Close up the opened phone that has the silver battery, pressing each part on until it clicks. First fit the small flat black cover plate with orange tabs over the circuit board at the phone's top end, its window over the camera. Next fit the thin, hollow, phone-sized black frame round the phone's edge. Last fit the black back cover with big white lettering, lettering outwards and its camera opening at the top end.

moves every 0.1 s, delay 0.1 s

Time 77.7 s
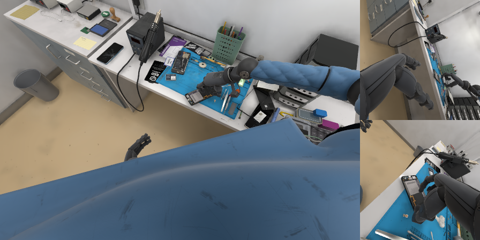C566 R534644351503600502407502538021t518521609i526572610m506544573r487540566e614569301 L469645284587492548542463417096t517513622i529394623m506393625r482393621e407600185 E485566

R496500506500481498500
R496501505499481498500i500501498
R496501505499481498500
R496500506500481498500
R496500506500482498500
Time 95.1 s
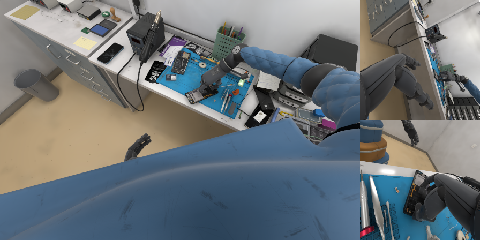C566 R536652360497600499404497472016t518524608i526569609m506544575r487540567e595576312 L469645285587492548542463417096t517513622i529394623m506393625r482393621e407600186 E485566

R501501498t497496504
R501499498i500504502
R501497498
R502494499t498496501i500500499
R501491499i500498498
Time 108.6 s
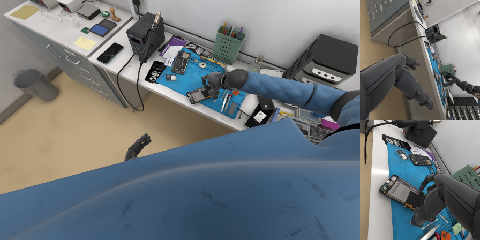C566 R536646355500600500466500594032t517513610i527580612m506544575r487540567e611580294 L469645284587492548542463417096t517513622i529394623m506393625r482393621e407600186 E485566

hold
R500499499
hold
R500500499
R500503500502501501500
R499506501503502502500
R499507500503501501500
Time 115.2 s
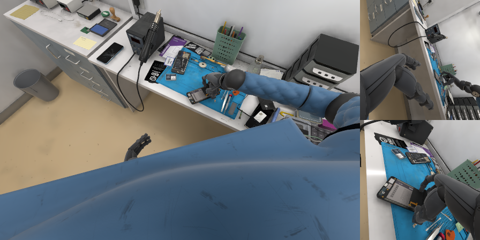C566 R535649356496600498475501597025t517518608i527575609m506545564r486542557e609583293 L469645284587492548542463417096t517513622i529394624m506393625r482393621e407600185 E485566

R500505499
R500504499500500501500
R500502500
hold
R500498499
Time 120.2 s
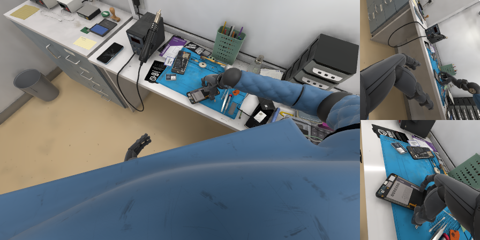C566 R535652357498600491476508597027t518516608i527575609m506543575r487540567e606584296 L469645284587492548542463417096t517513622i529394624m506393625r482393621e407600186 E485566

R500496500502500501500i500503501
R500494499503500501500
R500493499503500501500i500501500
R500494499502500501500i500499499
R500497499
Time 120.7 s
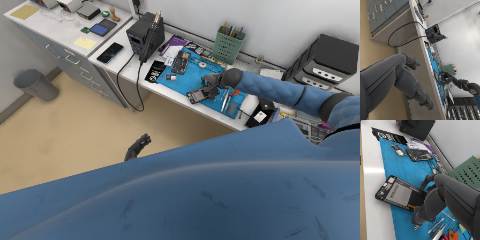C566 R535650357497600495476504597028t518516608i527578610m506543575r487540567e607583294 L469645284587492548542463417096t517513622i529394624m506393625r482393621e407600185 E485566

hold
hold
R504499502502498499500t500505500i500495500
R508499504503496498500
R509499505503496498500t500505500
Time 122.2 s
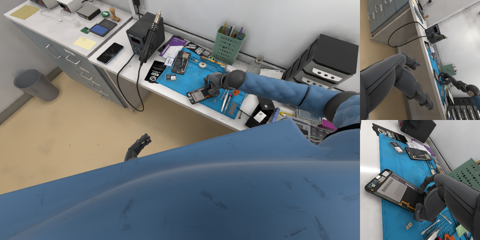C566 R539652360500600500470500595017t517523607i526569609m506543574r487540567e609582294 L469645284587492548542463417096t517513622i529394624m506393625r482393621e407600186 E485566

R500500499
hold
R500501499
R500502498
R500503498t501500501i500501501
R500505498
R500508498
Rt501499501
hold
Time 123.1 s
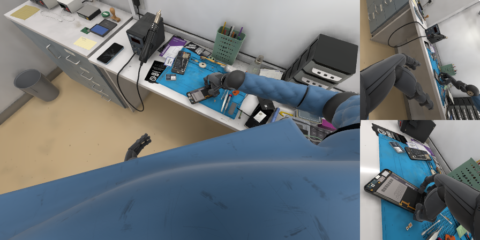C566 R539653360499600500470499595016t517523607i526569608m506543574r487540567e609582295 L469645284587492548542463417096t517513622i529394623m506393625r482393621e407600186 E485566

Ri500502502
hold
R500507497500500499500i500503502
R500505497t500499502
R500502497
R500498498i500503503
R500494498
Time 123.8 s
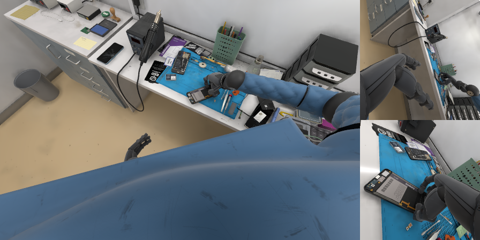C566 R539652360500600500470500595016t517524607i526569609m506543574r487540567e609582295 L469645285587492548542463417096t517513622i529394624m506393625r482393621e407600186 E485566

R500490498i500503502
R500487499i500500499
R500486500t500500499i500499498
R500489499i500498498
R500493499
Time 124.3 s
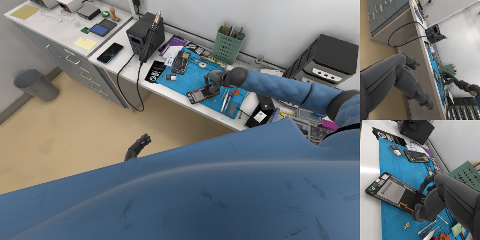C566 R539647360500600500470500595018t517522608i526571609m506543574r487540567e610580295 L469645284587492548542463417096t517513622i529394624m506393625r482393621e407600186 E485566

hold
hold
hold
R500504498
R500509497
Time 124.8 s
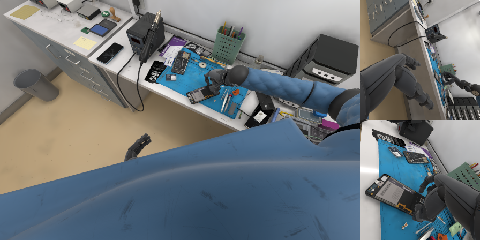C566 R539648359500600500470500595018t517522608i526570609m506543574r487540567e610580295 L469645284587492548542463417096t517513622i529394624m506393625r482393621e407600186 E485566

R500510497
R500507499
R501506500
R500504499
R500503499
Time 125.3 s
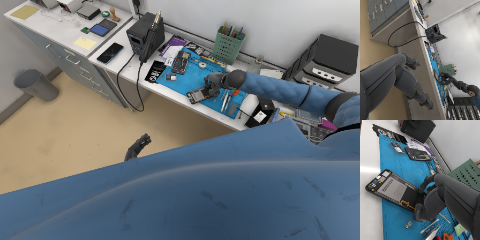C566 R539652359500600500470500595018t517522608i526570609m506543574r487540567e609582294 L469645284587492548542463417096t517513622i529394624m506393625r482393621e407600186 E485566

R500502499
R500503499
R500504499
R500506499i500500501
R500508498t500501500i500499500r500500499
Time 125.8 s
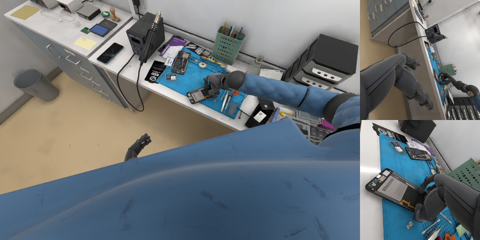C566 R539653360500600501470499595018t517522607i526569608m506543574r487540567e609583294 L469645284587492548542463417096t517513622i529394623m506393625r482393621e407600186 E485566

R500510498t501504500i500497500m500500498r500500497
R501511497t501506500i500495499m500500497
R501512497m500500497r500500497
Ri500498500m500500497r500500497
Rt500502502i500501502m500500497r500500497
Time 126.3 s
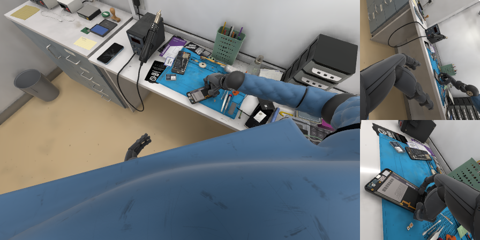C566 R539653361499600501470499595011t517526605i526565606m506543571r487540563e608583294 L469645285587492548542463417096t517513622i529394624m506393625r482393621e407600186 E485566

Rt500500502i500502502m500500497r500500497
Ri500503502m500500497
Rt500497502r500501499
Rt500497503i500504503m500500501r500501501
R502508497m500500502
R502504496t500497503m500500503r500500502
R501501497m500500503r500499502
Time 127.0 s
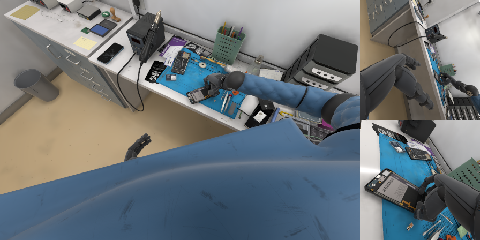C566 R539653360499600501470499595010t518527605i526565606m506543569r487541561e609583294 L469645285587492548542463417096t517513622i529394623m506393625r482393621e407600186 E485566

R501498497r500499502
R501496498m500500502r500500502
R501493498
R500491499t500498500i500502500m500500503r500500503
R499491499t500499501
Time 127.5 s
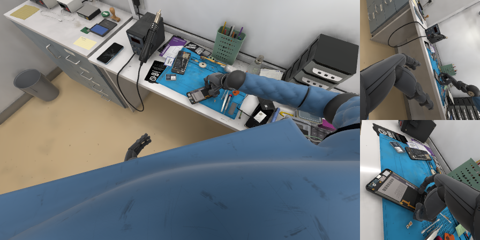C566 R539651359500600500470500595015t518524607i526568609m506543572r487541564e610582294 L469645284587492548542463417096t517513622i529394624m506393625r482393621e407600186 E485566

R492493498497498499500e497496509
R485495496494497498500
R482498496494497498500
R483500495494497498500
R490499497
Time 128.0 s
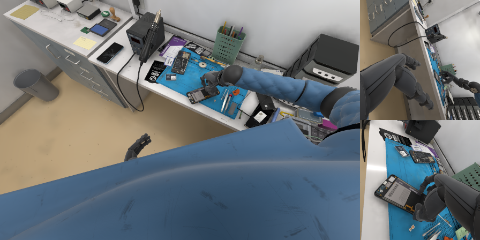C566 R532649357503600491466509593017t517523608i526570609m506543575r487540566e605582299 L469645284587492548542463417096t517513622i529394624m506393625r482393621e407600185 E485566

R496499498499499499500
R500499499
hold
hold
R500502499
R500504499
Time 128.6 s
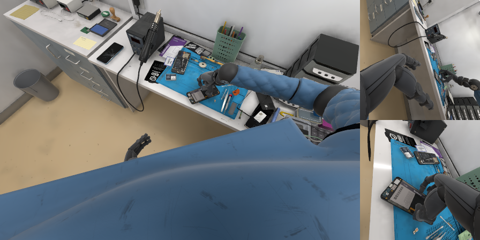C566 R531649357504599490465510593017t517523608i526570609m506543575r487540566e604582299 L469645284587492548542463417096t517513622i529394624m506393625r482393621e407600185 E485566

R500505499
R500503499
R500502499
R500501499
R500501499
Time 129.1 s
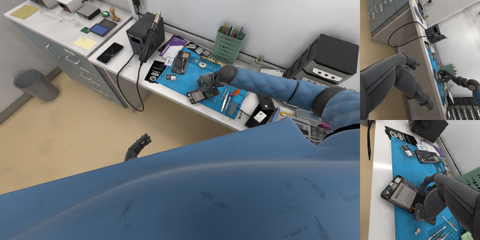C566 R531652357504599490465510593017t517523608i526569608m506543575r487540566e603583299 L469645284587492548542463417096t517513622i529394624m506393625r482393621e407600185 E485566

hold
hold
R501500498i500501501
R501500497
R502500496i500501502
R502500495
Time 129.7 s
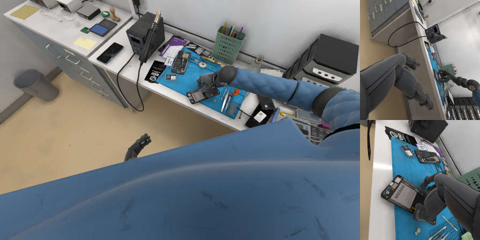C566 R531652357504600491465510593017t517523608i526570609m506543575r487540566e604583299 L469645284587492548542463417096t517513622i529394623m506393625r482393621e407600185 E485566

R502501495
R502501495
R502502496499500500500i500499500
R501502497i500499500
hold
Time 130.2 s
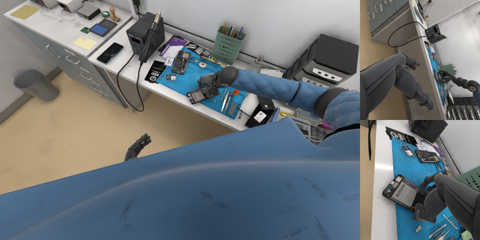C566 R532652356503600491465510593017t517523608i526570609m506543575r487540566e604583298 L469645284587492548542463417096t517513622i529394623m506393625r482393621e407600185 E485566

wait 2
R500501499
R500501500
R500501501
R499500501
R499500501
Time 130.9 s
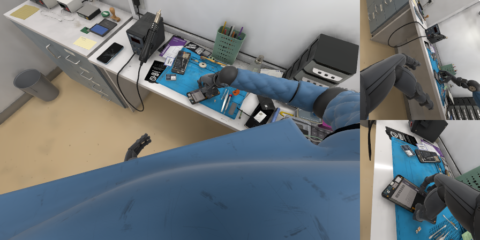C566 R531652357503599490465510593016t517523608i526568608m506543575r487540566e604583298 L469645284587492548542463417096t517513622i529394624m506393625r482393621e407600186 E485566

R499499501
R500498501i500502501
R500496500i500503501
R500493500
R500491499i500501500
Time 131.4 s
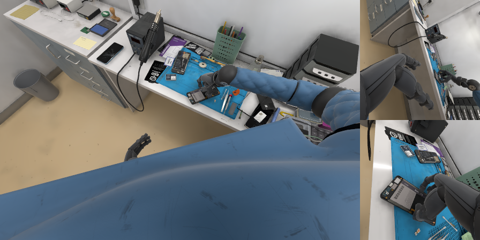C566 R531651357504599490465511593017t517523608i526570609m506543575r487540566e604583299 L469645284587492548542463417096t517513622i529394624m506393625r482393621e407600185 E485566

Ri500499500
hold
hold
R500498500500497500500t500494500i501505500
R500497500500494500500t500492500i501508499
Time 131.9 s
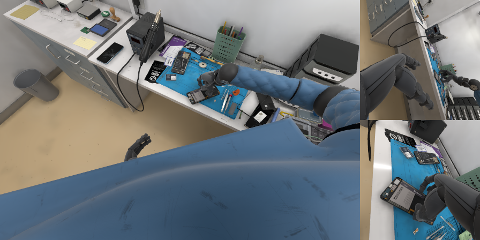C566 R531649357504599490463511592018t517522608i526570609m506543575r487540566e604582299 L469645284587492548542463417096t517513622i529394624m506393625r482393621e407600185 E485566

R500497500500490500500
R500498500500486500500i500504500
R500498500500483500500
R500497500500482500500
R500497500500481500500
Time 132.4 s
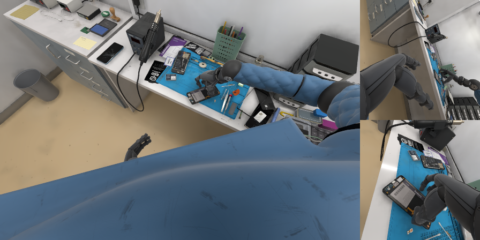C566 R531649358506599491443511581029t517515608i527578609m506543575r487540566e606578301 L469645284587492548542463417096t517513622i529394624m506393625r482393621e407600185 E485566

R500496500500481500500
R500497500500481500500
R500497500500481501500
R500497501500481501500
R500498501500481500500
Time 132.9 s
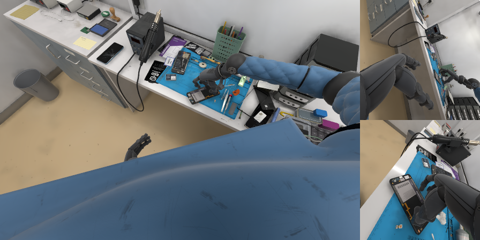C566 R531648358509599494416510553029t517515608i527578609m506543575r487540566e606574305 L469645284587492548542463417096t517513622i529394624m506393625r482393621e407600185 E485566

R500499500500481500500e494494509
R500499500500481500500
R500499501500481500500
R499500500500480500500
R500499500501480500500
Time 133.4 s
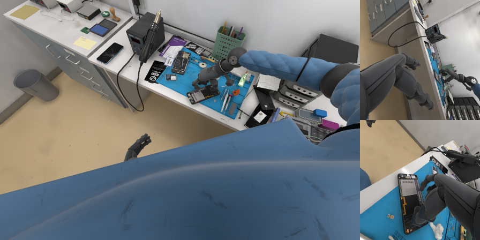C566 R531648359510599497403510523029t517515608i527578609m506543575r487540566e602572309 L469645284587492548542463417096t517513622i529394623m506393625r482393621e407600185 E485566

R500500500500481500500
R500501500500481500500
R500500500500481500500
R500500500500481500500
R500500500500481500500
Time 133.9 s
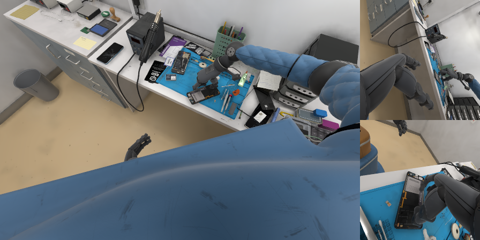C566 R531649360510599501402510483029t517515608i527578609m506543575r487540566e596574312 L469645284587492548542463417096t517513622i529394624m506393625r482393621e407600185 E485566

R500500500500483500500
R500500500500486500500
R500500500501490499500
R500499500501494499500
R500499499500497500500
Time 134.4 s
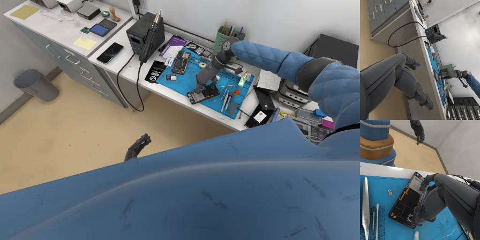C566 R531649360510599504409511461029t517515608i527578609m506543575r487540566e591574315 L469645284587492548542463417096t517513622i529394623m506393625r482393621e407600185 E485566

hold
hold
hold
R501501499
R501503499
R501503499
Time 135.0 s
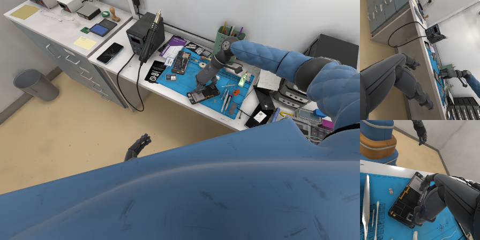C566 R532650360509599504409510460029t517515608i527578609m506543575r487540566e590575315 L469645284587492548542463417096t517513622i529394623m506393625r482393621e407600185 E485566

R501503499
R501502499
hold
R502501500
hold
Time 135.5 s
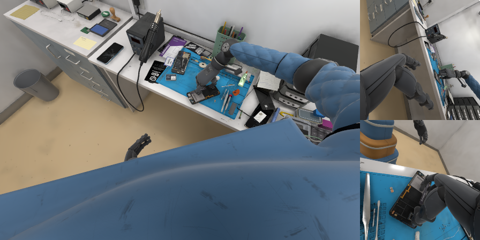C566 R532652360509600504409510460028t517515608i527577609m506543575r487540566e590575315 L469645284587492548542463417096t517513622i529394624m506393625r482393621e407600185 E485566

R503500500
R503500501
R503501501
hold
R502500500
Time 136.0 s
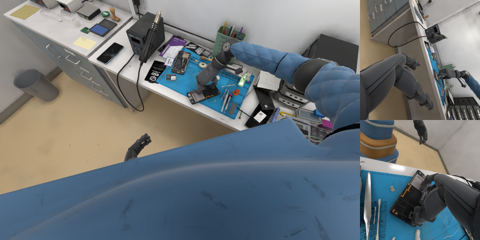C566 R532652361509600504409510460029t517515608i527577609m506543575r487540566e589575315 L469645284587492548542463417096t517513622i529394623m506393625r482393621e407600185 E485566

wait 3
R502500500
hold
R502500501
R502500501i500500501
R502500501
hold
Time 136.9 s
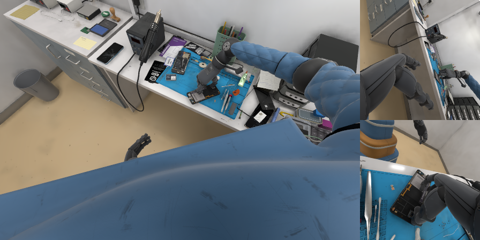C566 R533652362509600504409510460029t517515608i527578609m506543575r487540566e589575315 L469645284587492548542463417096t517513622i529394623m506393625r482393621e407600185 E485566

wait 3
R502500499
R502499499
R502498499
R502496499
R501495499i500499500
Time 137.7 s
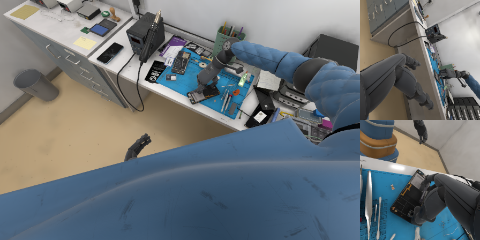C566 R533651362509599504409510460029t517515608i527578610m506543575r487540566e590575315 L469645284587492548542463417096t517513622i529394624m506393625r482393621e407600185 E485566

hold
hold
hold
R501498498500501501500t500505499i500496499
R503497497499503503500
R506497495498506504500t500505500i500496500
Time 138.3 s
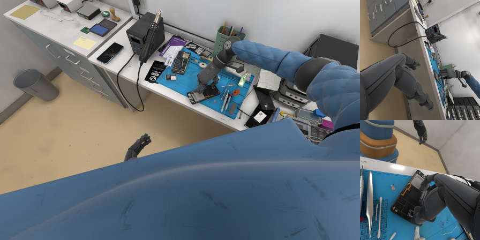C566 R534650361508600504408509461026t517517608i527576609m506543575r487540566e592575314 L469645284587492548542463417096t517513622i529394623m506393625r482393621e407600185 E485566

R508497495498508505500t500503500i500495500
R508498494498508506500t500502500e515499492
R507500495499507506500t500502500
R505500495499506505500t500499500
R504500496499504503500t500505499i499493498m500500498r500500498
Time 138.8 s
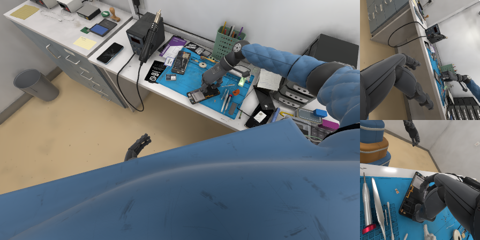C566 R537650359499600500404499474018t517522608i526570609m506543575r487540566e599575310 L469645284587492548542463417096t517513622i529394624m506393625r482393621e407600185 E485566

R502500498t500499500i500499500m500501500r500500501
Rt500505499i499495498m500500499r500500499
R499501499t500499500i501504501m500500501r500500501
R499503499i500503501m500500501
R500503499t500498501
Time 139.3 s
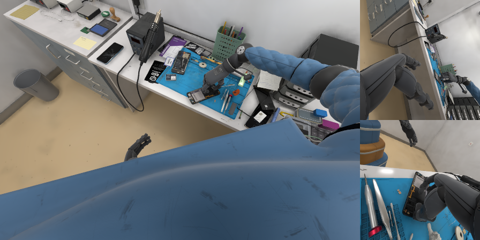C566 R539652356497600499403497477014t517524607i526567608m506544574r487540566e600577306 L470647282588492547541463417096t517513622i529394624m506393625r482393621e407601184 E485566

R500502499
R500501499
R500501499
R500503499
R500505499
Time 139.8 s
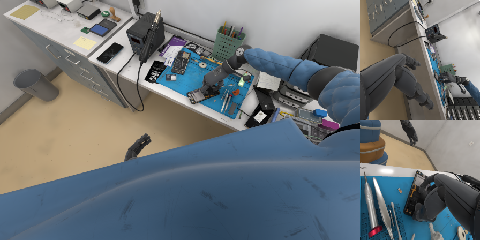C566 R538652358497600499403497476017t518523607i526570609m506544575r487540566e598576309 L469645284587492548542463417096t517513622i529394624m506393625r482393621e407600185 E485566

R500507498
R500509498
R500510498
Rt499499501
Rt499499502
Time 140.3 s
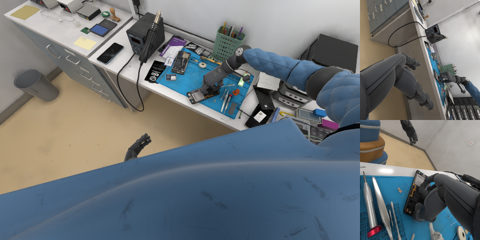C566 R538653359497600500403497476017t518523606i526569608m506544575r487540566e598576310 L469645285587492548542463417096t517513622i529394624m506393625r482393621e407600186 E485566

R501509497
Rt498499503i500501502
R501506497
R501502497
R501498497i500501502
R501493498
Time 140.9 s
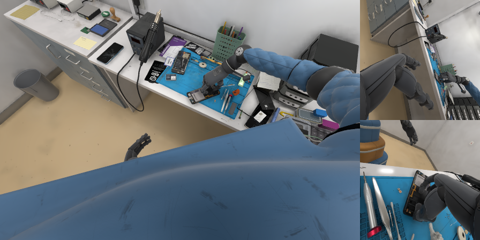C566 R538652359497600499403497476017t517523608i526570609m506544575r487540566e598576309 L469645285587492548542463417096t517513622i529394624m506393625r482393621e407600186 E485566

R500488498i500501501
R500484499i500500499
R500481499t501500499
R500478500
R500481499
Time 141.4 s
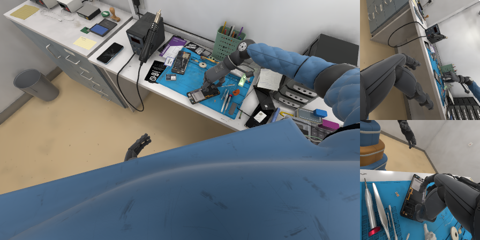C566 R538644358497600500403497476018t517522608i526570609m506544575r487540566e602573309 L469645284587492548542463417096t517513622i529394624m506393625r482393621e407600185 E485566

R500486499
R500492499
hold
R500499499
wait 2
R497502498500499499500t500494500i500505500
